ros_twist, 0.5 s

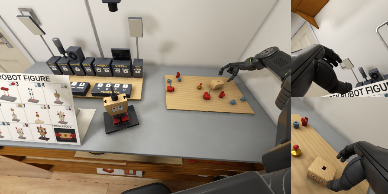R 561 -588 922, -1 26 -97, 100 3 0, 53, tips 12 7 104, 20 72 105, 5 72 106, -9 34 56, -18 33 50. L 460 361 1183, 78 -19 -59, -62 -13 -77, 50, tips 13 -8 104, 17 -71 106, 3 -70 105, -11 -71 102, -23 -72 92. Base. Head -12 48. Camera 129 -17 1352, 65 -14 -74, -21 -98 0

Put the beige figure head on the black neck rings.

right_twist: {linear: {x: 0.002, y: 0.036, z: -0.034}, angular: {x: 0.00, y: 0.00, z: 0.00}}
right_gripper: {position: 0.053}
right_thumb: {thumb_x: 0.000, thumb_y: 0.000, thumb_z: 0.000}
right_index: {index_x: 0.000, index_y: 0.000, index_z: 0.000}
right_middle: {middle_x: 0.000, middle_y: 0.000, middle_z: 0.000}
right_ring: {ring_x: 0.000, ring_y: 0.000, ring_z: 0.000}
right_little: {little_x: 0.000, little_y: 0.000, little_z: 0.000}
left_twist: {linear: {x: 0.000, y: 0.000, z: 0.000}, angular: {x: 0.00, y: 0.00, z: 0.00}}
left_gripper: {position: 0.050}
left_thumb: {thumb_x: 0.000, thumb_y: 0.000, thumb_z: 0.000}
left_index: {index_x: 0.000, index_y: 0.000, index_z: 0.000}
left_middle: {middle_x: 0.000, middle_y: 0.000, middle_z: 0.000}
left_ring: {ring_x: 0.000, ring_y: 0.000, ring_z: 0.000}
left_little: {little_x: 0.000, little_y: 0.000, little_z: 0.000}
cmd_vel: {linear: {x: 0.000, y: 0.000}, angular: {z: 0.000}}
head: {pan: 0.00, tilt: 0.00}
